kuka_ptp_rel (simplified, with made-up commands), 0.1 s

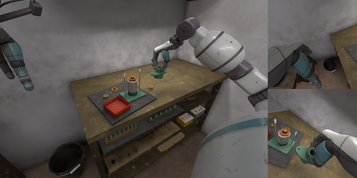R joints -4 70 71 111 74 -85 16, 526 -705 185, 2 0 -100, 96 -27 2, 30, tips 21 28 153, 34 80 155, 9 78 154. L joints 141 20 -80 103 70 -96 81, 721 -110 283, 0 0 -100, -100 0 0, 119, tips 22 14 152, 30 -130 154, 6 -130 154. Torso joints 279. Camera 233 -71 449, 52 -67 -53, -79 -61 0

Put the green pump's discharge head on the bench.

R: PTP_REL {A1 -0.35, A2 -1.36, A3 -1.83, A4 0.50, A5 -1.13, A6 2.02, A7 -0.19}
R: GRIP(14.9)
